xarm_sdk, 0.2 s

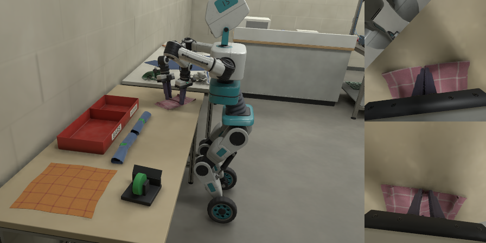R 416 -42 15, -20 13 -97, -54 -84 0, 21. L 313 25 15, 8 -5 -100, 54 84 0, 2. Base. Camera 43 1951 770, 12 -90 -42, -99 -16 5
right.set_servo_cartesian([415.7, -42.3, 15.4, -179.8, 14.1, -32.9])
right.set_gripper_position(139)
left.set_servo_cartesian([313.3, 25.3, 14.8, -180.0, 5.2, 147.3])
left.set_gripper_position(16)
base.move(0.0, 0.0, 0.0)

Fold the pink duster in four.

right.set_servo_cartesian([415.7, -42.7, 12.3, -180.0, 14.1, -32.9])
right.set_gripper_position(138)
left.set_servo_cartesian([313.3, 25.7, 12.8, -179.9, 5.1, 147.3])
left.set_gripper_position(0)
